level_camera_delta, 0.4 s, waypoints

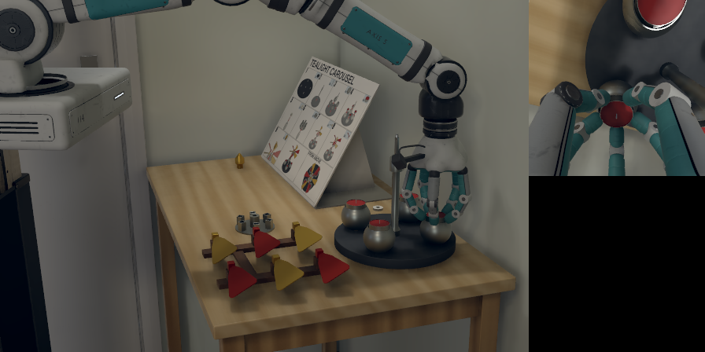R 303 499 1277, 0 100 0, 35 0 94, 34, tips 0 -26 146, 24 -9 146, 15 19 147, -14 19 147, -23 -8 147. Base. Camera 1357, -1 31 95, 100 3 0

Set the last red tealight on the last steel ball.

R499501500501499501498t500499500i499500500m500499500r500499500l500500501 B500500500
